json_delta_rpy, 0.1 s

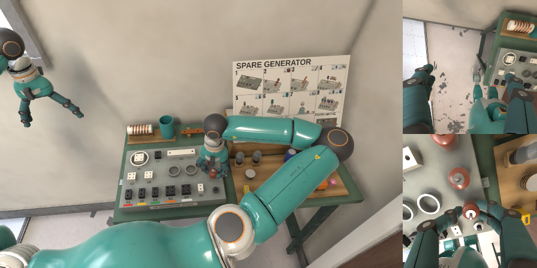R 364 -252 892, 0 0 -100, -33 -94 0, 22, tips 0 -20 144, 12 19 146, -12 20 146. L 508 215 1109, 0 0 -100, 0 -100 0, 126, tips 0 75 145, 12 -74 147, -12 -74 147. Base. Camera -87 -134 1621, 65 -11 -75, -18 -98 -1

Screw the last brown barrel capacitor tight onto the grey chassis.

{"right": {"position": {"x": 0.4, "y": -0.2, "z": -0.1}, "rotation": {"roll": 0.0, "pitch": -0.1, "yaw": -12.3}, "grip": 0.06, "middle": {"middle_x": 0.0, "middle_y": 1.2, "middle_z": 0.1}}}
